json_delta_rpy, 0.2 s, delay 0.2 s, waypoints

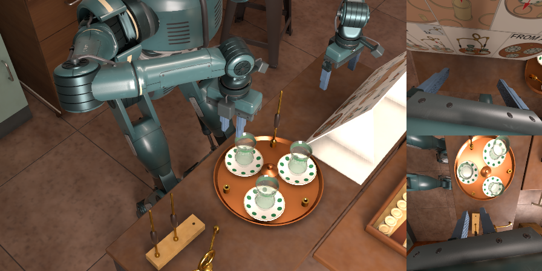R 405 -130 253, 1 0 -100, 94 33 1, 26. L 378 302 131, -1 1 -100, 0 -100 -1, 110. Base. Camera 937 -657 1119, -49 41 -77, 64 76 -1

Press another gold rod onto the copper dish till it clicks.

{"right": {"position": {"x": 9.4, "y": -54.8, "z": -0.2}, "rotation": {"roll": -0.4, "pitch": 0.4, "yaw": -3.0}}, "left": {"position": {"x": -0.1, "y": 0.1, "z": 0.4}, "rotation": {"roll": 0.0, "pitch": 0.3, "yaw": -0.1}}, "base": {"forward": 0.6, "left": -0.2, "turn_left": 0.0}}
